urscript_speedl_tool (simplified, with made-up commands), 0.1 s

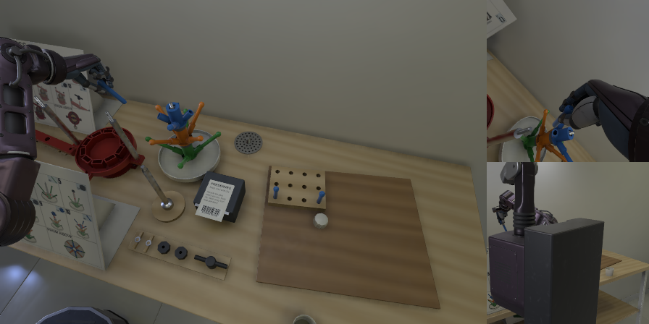R -356 413 514, 28 95 11, 28 -19 94, 4, tips 12 30 105, 20 45 105, 5 49 107, -9 36 47, -19 35 43. Base. Camera 747, -4 83 56, 100 5 0

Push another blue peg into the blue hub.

speedl(in_tool([-0.009, 0.000, 0.067, -0.16, -0.29, -0.30]), a=5)
rq_move(255)
set_thumb([0.000, 0.000, 0.000])
set_index([0.000, 0.000, 0.000])
set_middle([0.000, 0.000, 0.000])
set_ring([0.000, 0.000, 0.000])
set_little([0.000, 0.000, 0.000])
set_base([0.000, 0.000, 0.00])
